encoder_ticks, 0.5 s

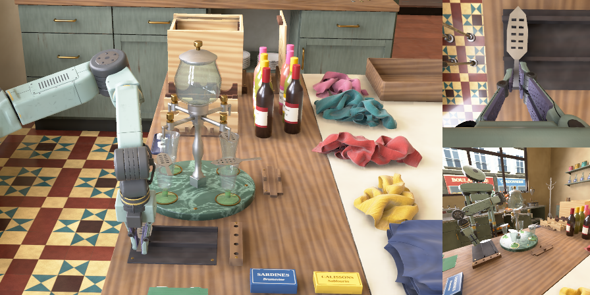R joints -28 107 100 112 80 91 -171, 641 -139 34, 0 27 -96, 100 0 0, 9. Torso joints 619. Base. Camera 832 -1401 858, 0 91 -42, 100 1 2
1727,3263,3182,3317,2959,3082,106,9,619,0,0,2048

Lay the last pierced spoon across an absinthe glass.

1530,3309,3046,3468,2921,3093,273,1,619,0,0,2048
